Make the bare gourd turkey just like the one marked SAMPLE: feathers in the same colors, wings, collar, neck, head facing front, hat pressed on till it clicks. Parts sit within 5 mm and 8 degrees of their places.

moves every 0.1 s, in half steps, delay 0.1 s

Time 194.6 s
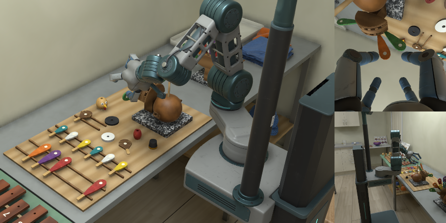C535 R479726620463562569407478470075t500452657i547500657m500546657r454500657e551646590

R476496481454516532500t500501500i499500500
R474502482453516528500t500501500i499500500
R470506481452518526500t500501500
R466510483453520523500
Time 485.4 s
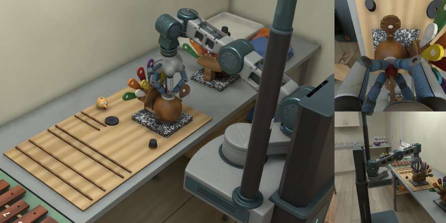C535 R515742636506599512489489599034t500477657i525500657m500530657r474500657e568690608

R500434500t500476500i522500500m500520500r479500500
R498414501m500511500
R487404505t500494500i507500500
R465408510
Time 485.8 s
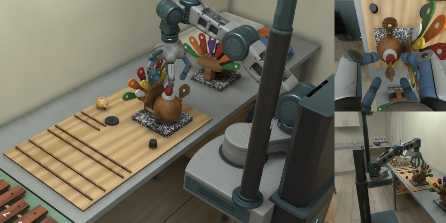C535 R515728637506599512489489599075t500454657i546500657m500548657r454500657e569680608

R439426520498502501500
R419448528498508501500
R407468530497512503500
R400484530496514506500
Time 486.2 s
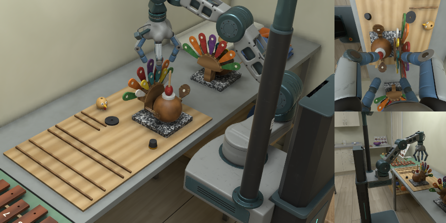C535 R499714642506599508494492600075t500453657i547500657m500547657r453500657e559666616

R399498533496514508500
R400512534496516506500
R402524534496516506500
R403534531498514505500
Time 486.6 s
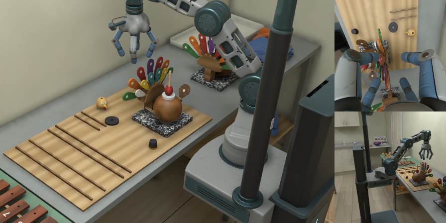C535 R478716648503600503506497600075t500453657i547500657m500547657r453500657e541666622

R409546531498514505500
R415558529498512505500
R427570527499508504500
R437582521499504503500e447542511
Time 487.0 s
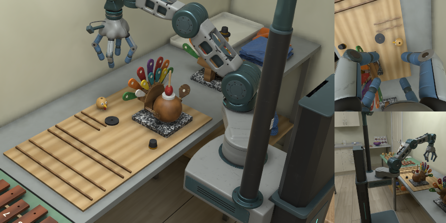C535 R460727654501600500514500599075t500453657i547500657m500547657r453500657e525672625

R450592520e453530506
R461598514
R474602511
R486606507
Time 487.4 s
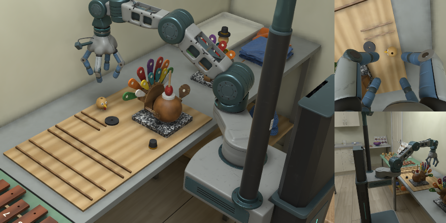C535 R452747657501600499515501599075t500453657i547500657m500547657r453500657e517679626

R491596503
R496574501503500501500e499532503
R501544502
hold
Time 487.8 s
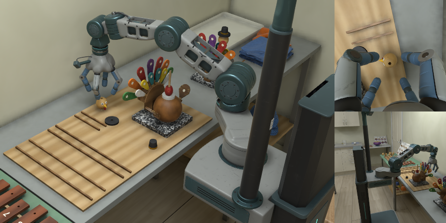C535 R451763657500600500515500599075t500453657i547500657m500547657r453500657e515685627

R502506499
R499502498
hold
R500502500t500504500i495500500m500495500r505500500
R500522500
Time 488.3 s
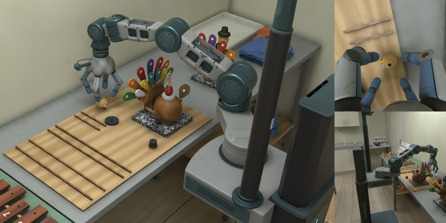C535 R451763657500600500515500599075t500453657i547500657m500547657r453500657e515685627

R499542498t500505500m500495500
R499546498498498501500t500504500i495500500m500495500r505500500
R499540498t500504500i495500500m500495500r505500500
R503530501t500504500m500495500
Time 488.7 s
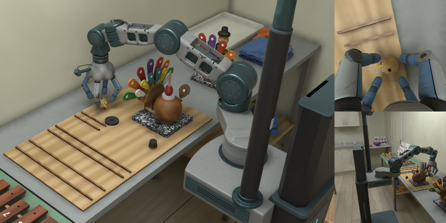C535 R451771657500600499514501599063t500459657i541500657m500541657r459500657e514689628

R502522499t500504500i495500500m500495500r505500500
R502512499t500504500i495500500m500495500r504500500
R500504500t500504500m500495500r504500500
Rt500504500i496500500m500495500r504500500
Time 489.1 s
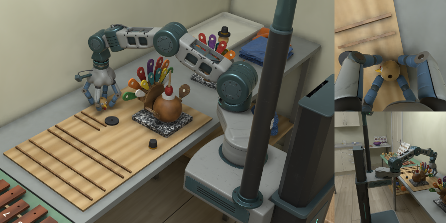C535 R451775657500600499514501599054t500463657i536500657m500536657r464500657e514690628

Rt500504500i496500500m500495500r504500500
Rt500504500i496500500m500495500r504500500
Rt500504500i496500500m500495500r504500500
Rt500504500i496500500m500495500r504500500
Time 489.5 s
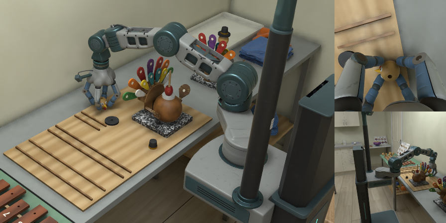C535 R451775657500600499514501599043t500468657i531500657m500530657r468500657e514690628

Rt500499500i496500500m500501500r501500500
Rt500501500i499500500m500498499
Rt500505498i493500497m500491496r508500497
Rt500510496i487500494m500483493r515500494
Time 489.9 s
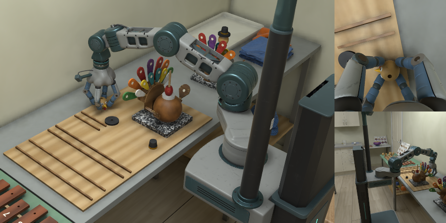C535 R451775657500600499514501599043t500469658i529500658m500530658r469500658e514690628

Rt500513495i482500492m500480492r519500492
hold
hold
R500474500
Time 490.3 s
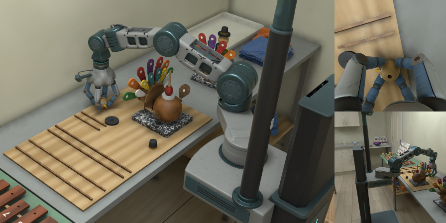C535 R451775657500600499514501599038t500471657i528500657m500528657r471500657e514690628

R500446500t500511496
R503418501
R507400502500498500500e518466496
R517392500500494500500
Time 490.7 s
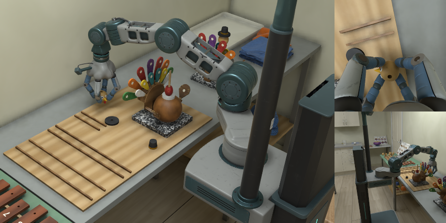C535 R451763657499600500514501599038t500471657i528500657m500528657r471500657e517683627

R530396500500492500500
R543402495500492500500
R553406489499492498500
R567412484499492498500
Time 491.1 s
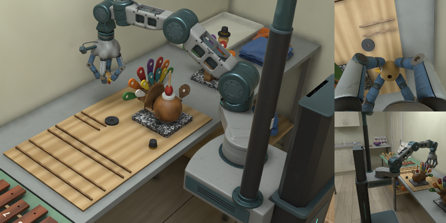C535 R458741656499600500508500600038t500471657i528500657m500528657r471500657e526672625

R572420482499492498500
R579424478499492498500
R582428474499492498500e578460480
R583432472499492498500
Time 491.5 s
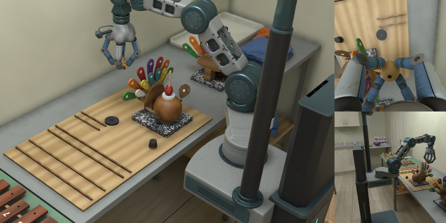C535 R474724652499600500502500600038t500471657i528500657m500528657r471500657e542662621

R588438472499492498500
R589444470499492498500
R593450468499494498500e584452467
R597460467499494498500e587454460
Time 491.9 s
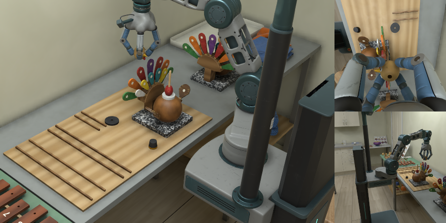C535 R492710646499600501496499600038t500471657i528500657m500528657r471500657e560653615

R596476465499492498500e588464455
R589508465499492498500e583476459
R574538471499492498500
R547552483
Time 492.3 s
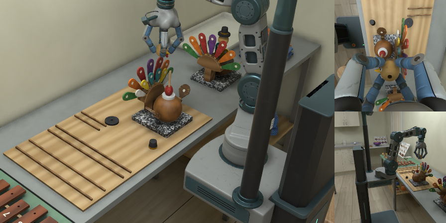C535 R511708639499600501491499600038t500471657i528500657m500528657r471500657e578647606

R519550493499498498500
R504532499
hold
hold
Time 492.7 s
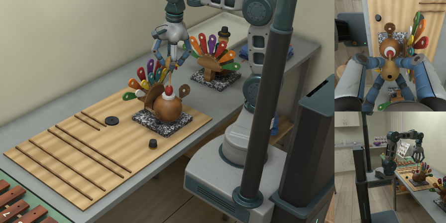C535 R516717638500600500489500599038t500471657i528500657m500528657r471500657e580647605

hold
hold
R497502499499500498500
R496506499501500497500
R496508499503500497500
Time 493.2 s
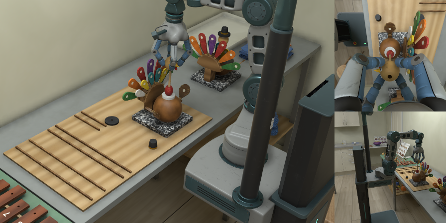C535 R515717638501600500489500599038t500471657i528500657m500528657r471500657e579647605

R499508498
R502508499
R502510499
R500514500
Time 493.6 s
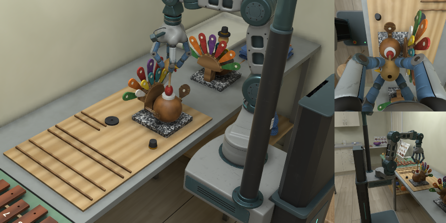C535 R515719638502600501489499599038t500471657i528500657m500528657r471500657e579647605

R500520500
R500536500
R500552500
R500558500
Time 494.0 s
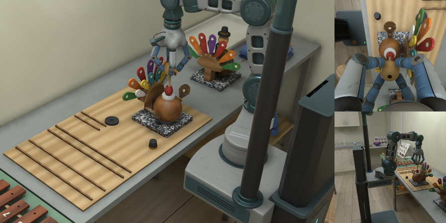C535 R515725638502600501489499599038t500471657i528500657m500528657r471500657e578648606

R500556500
R500540500
R499520498
R499506498
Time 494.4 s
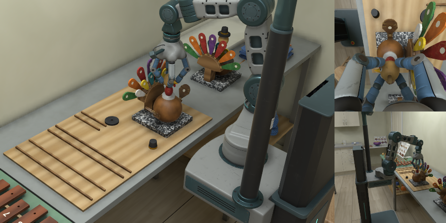C535 R515735638502600501489499599038t500471657i528500657m500528657r471500657e576648606

R500502500m499482492
Rm499482492
Rm499482492
Rm499482492
R500500500500502500500t500506498i492500497m499491497r509500497
Rt500501500i499500500m500501500r499500500
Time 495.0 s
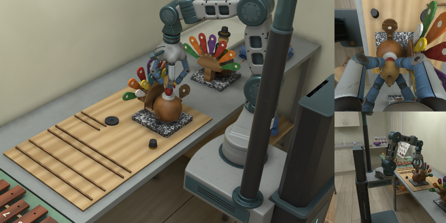C535 R515735638502600501490499599038t500471657i528500657m500528657r471500657e576648606

Rt500498500i502500500m500502500r498500500
Rt500496500i504500500m500504500r496500500
R500498500t500489500i512500500m500512500r490500500
R500492500t500482500i519500500m500518500r483500500
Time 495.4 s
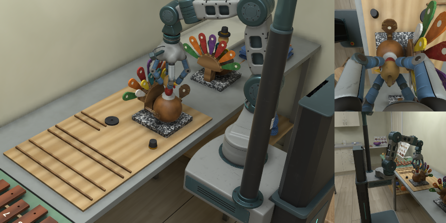C535 R515735638502600501490499600048t500466657i532500657m500533658r466500657e576648606

R500476500t500487500i515500500m500515500r487500500
R500456500m500508500
R491434499
R475416496
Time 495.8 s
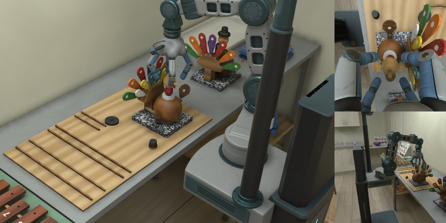C535 R515726638501600501490499600075t500453657i547500657m500546658r453500657e578648606

R451420494
R424440489
R403468486
R393490488499498498500
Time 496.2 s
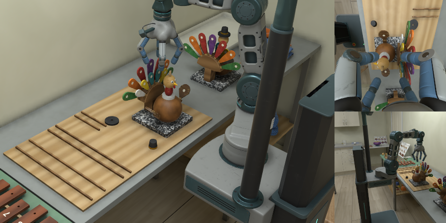C535 R501713636501600501490499600075t500453657i547500657m500546658r453500657e566648608

R390508491
R391524493
R396536495501498502500e410540516
R399546498499498503500e414544521
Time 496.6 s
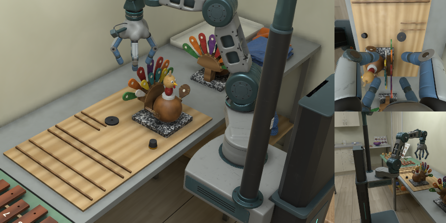C535 R478717634502600501489500599075t500453657i547500657m500546658r453500657e545654611

R408556504e418544519
R414568508e425548517
R429580511499498503500e439544518
R449592517
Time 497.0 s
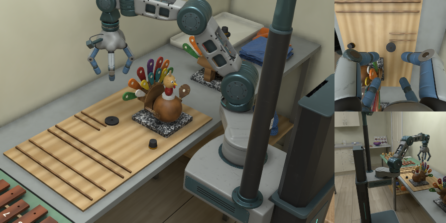C535 R460730635502600499488501599075t500453657i547500657m500546658r453500657e528664615

R466602517
R485606512501498502500
R503608509
R515608505499498503500
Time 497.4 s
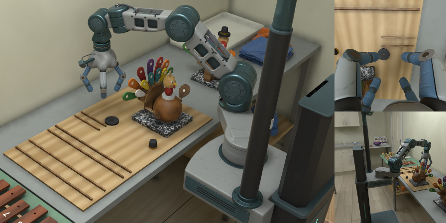C535 R456752638502600499487501599075t500453657i547500657m500546658r453500657e522671617

R519596499e506532511
R516572496e504522505
R511542496e501512502
R503518497
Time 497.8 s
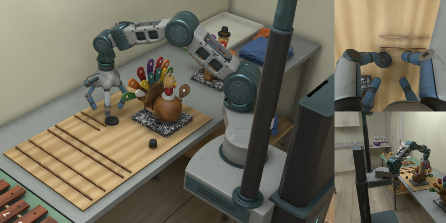C535 R459768637502600498486502599075t500453657i547500657m500546658r453500657e522676619

hold
hold
R500500500
R502502499t500504500i496500500m500494499r505500500
R508516497500502500500
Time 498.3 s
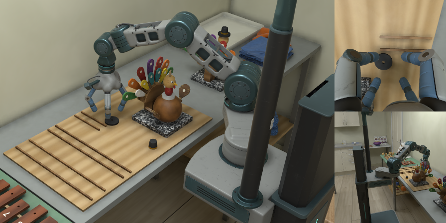C535 R459768637501600499486502599075t500453657i547500657m500546658r453500657e523676619

R514532493t500504500i496500500m500495500
R517536489t500504500i496500500m500496500r505500500
R516528490t500504500i496500500m500496500r505500500
R509520495t500504500i496500500m500495500r505500500
